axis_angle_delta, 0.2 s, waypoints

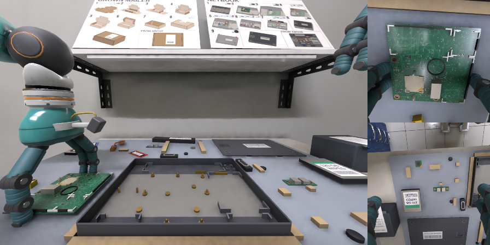R 354 -292 1031, 1 0 -100, 1 100 0, 126, tips 0 -75 146, 12 74 147, -12 74 147. L 406 228 823, 1 0 -100, -100 -1 -1, 104, tips 0 63 145, 12 -58 146, -12 -58 146. Base. Head 0 8. Camera 189 0 974, 99 0 -14, 0 -100 0

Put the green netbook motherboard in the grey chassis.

right position: 0.0 0.0 0.0
left position: 0.0 0.0 -0.1; rotation: 0.03 1.00 0.04 0.3; gripper: 8.7; thumb: 0.0 -1.4 0.1; index: 0.0 1.2 0.1; middle: 0.0 1.2 0.1
